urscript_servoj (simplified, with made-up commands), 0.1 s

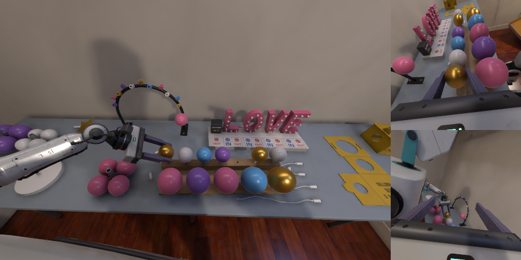R joints 7 41 64 142 -43 85 -20, 241 -209 510, 40 92 -7, 90 -37 25, 128. L joints 27 67 -43 112 -80 45 -56, 451 177 138, 29 -71 -64, -95 -29 -12, 61. Torso joints 387. Base. Head 9 45. Camera 150 13 599, 70 11 -71, 16 -99 0
right: servoj([0.1213, 0.7214, 1.1139, 2.4813, -0.7565, 1.4793, -0.3481])
right: rq_move(0)
left: servoj([0.4754, 1.1666, -0.7566, 1.9469, -1.3962, 0.7896, -0.9736])
left: rq_move(134)
set_torso([0.387])
set_base([0.000, 0.000, 0.0000])
set_head([0.1567, 0.7870])

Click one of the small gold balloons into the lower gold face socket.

left: servoj([0.5477, 1.1696, -0.7374, 1.9712, -1.4133, 0.8604, -0.9811])
left: rq_move(145)
